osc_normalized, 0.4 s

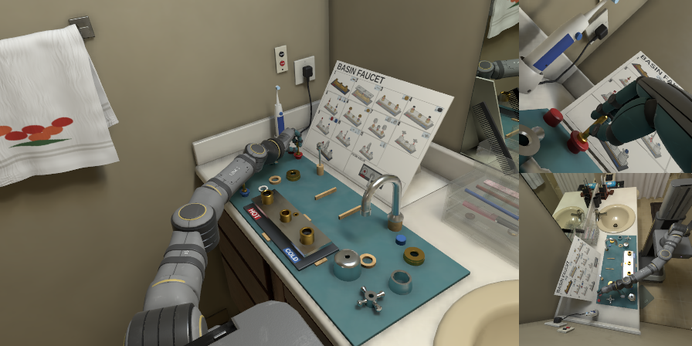R 575 -551 58, 24 -64 -73, 25 -69 68, 4, tips 13 28 105, 21 45 107, 5 44 106. Base. Camera -302 -14 630, 77 -35 -54, -47 -87 -11

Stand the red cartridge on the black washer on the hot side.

[-0.031, 0.033, 0.180, 0.033, 0.005, -0.042, 1.00, 0.006, 0.030, -0.007, -0.006, -0.025, -0.005, 0.000, -0.024, -0.005, 0.000, 0.000, 0.000]
